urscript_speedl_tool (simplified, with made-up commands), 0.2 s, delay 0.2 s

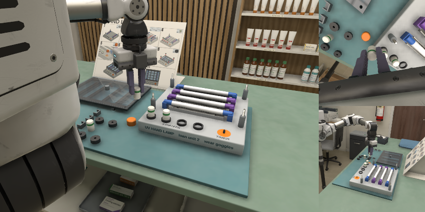R -65 261 582, 0 100 0, 88 0 47, 19. Base. Camera 394, 0 48 88, 100 -1 0

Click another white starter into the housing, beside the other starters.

speedl(in_tool([-0.175, 0.138, 0.003, 0.00, 0.00, 0.00]), a=5)
rq_move(254)
set_base([0.000, 0.000, 0.00])
